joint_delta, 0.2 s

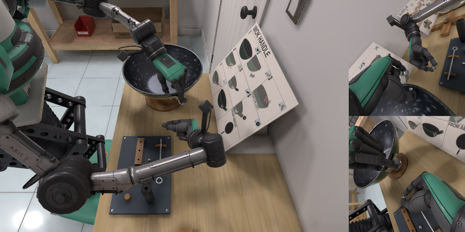R joints 32 35 -14 71 92 -102 11, 431 -218 106, -72 61 -34, 68 52 -51, 0, tips 16 36 124, 16 57 125, 6 45 66, -10 42 59, -21 41 54. L joints 69 19 -78 95 55 -46 15, 476 -149 154, 11 -20 -97, -47 85 -23, 32, tips 15 -13 124, 15 -76 125, 6 -45 63, -10 -43 56, -22 -41 51. Torso joints 304. Base. Camera 341 -604 646, 17 60 -78, 96 -29 -1

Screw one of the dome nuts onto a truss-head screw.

R515488505457519487571499t500504499i500496499m500500500r500500500l501499500 L500499500498502500498485t502480496i502514498m500500501r500500500l501500501 B500500500
